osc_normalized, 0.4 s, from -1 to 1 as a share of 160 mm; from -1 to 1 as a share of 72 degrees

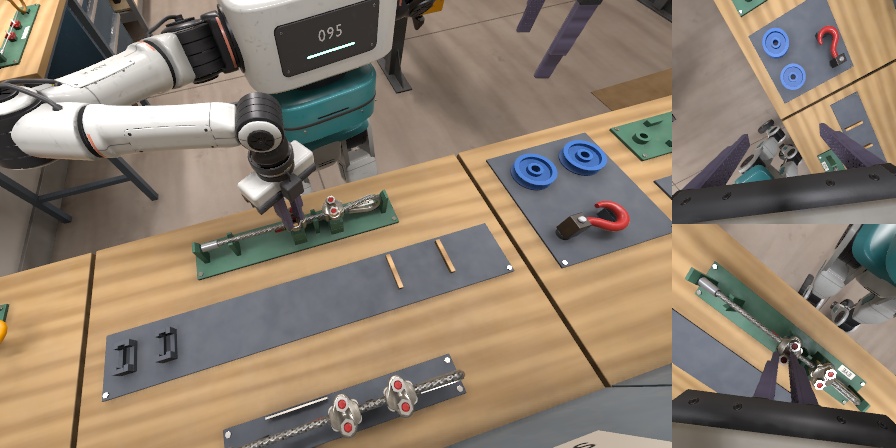R 344 -189 97, 0 0 -100, -37 93 0, 18. L 326 327 300, 0 0 -100, 88 -47 0, 128. Base. Camera 683 -216 646, -46 16 -87, 42 91 -5

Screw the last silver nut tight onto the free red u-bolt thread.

[0.000, 0.000, -0.003, -0.002, 0.002, -0.401, 0.99, 0.000, 0.000, 0.000, 0.000, 0.000, 0.000, -1.00, 0.000, 0.000, 0.000]
